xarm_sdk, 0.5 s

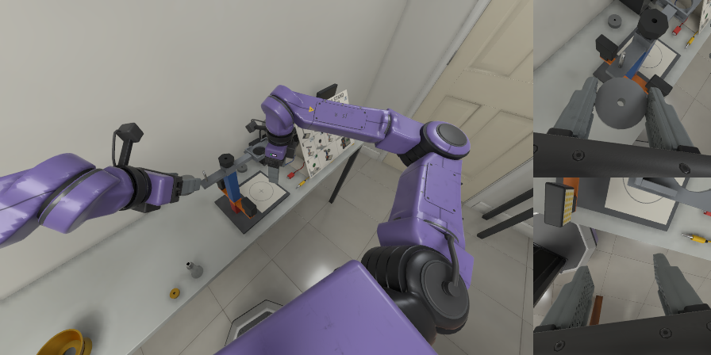R 440 -250 252, 1 0 -100, 66 -75 1, 65. L 445 6 339, 50 -49 -71, -70 -72 0, 52. Base. Camera 118 -36 659, 58 -32 -75, -48 -88 0
right.set_servo_cartesian([439.7, -249.5, 252.1, 179.5, -0.2, 41.7])
right.set_gripper_position(584)
left.set_servo_cartesian([445.1, 6.1, 339.3, 179.7, -44.7, -44.0])
left.set_gripper_position(466)
base.move(0.0, 0.0, 0.0)

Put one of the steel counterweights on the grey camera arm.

right.set_servo_cartesian([440.1, -250.3, 251.7, 179.6, -0.2, 41.6])
left.set_servo_cartesian([499.6, -44.5, 322.3, 179.9, -45.1, -44.6])
left.set_gripper_position(375)
base.move(0.1, 0.0, 0.0)
